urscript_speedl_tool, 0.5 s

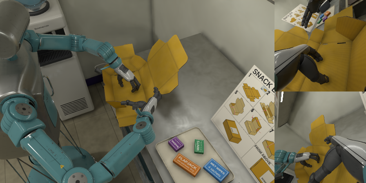R -65 805 730, -57 18 80, 82 18 55, 96, tips 15 -37 107, 21 130 107, 4 130 108. L -121 922 883, 1 100 1, -89 1 46, 56, tips 9 -5 124, 21 -72 124, 4 -78 125. Base. Camera 1788, -6 73 68, 100 8 0

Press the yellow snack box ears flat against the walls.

speedl(in_tool([0.000, 0.006, -0.004, 0.02, -0.01, -0.01]), a=5) # right
rq_move(0) # right
set_thumb([0.000, 0.000, 0.000]) # right
set_index([0.000, 0.000, 0.000]) # right
set_middle([0.000, 0.000, 0.000]) # right
speedl(in_tool([0.002, -0.002, 0.000, 0.00, 0.01, -0.04]), a=5) # left
rq_move(146) # left
set_thumb([0.002, -0.005, 0.000]) # left
set_index([0.000, 0.000, 0.000]) # left
set_middle([0.000, 0.000, 0.000]) # left
set_base([-0.002, 0.015, -0.027])
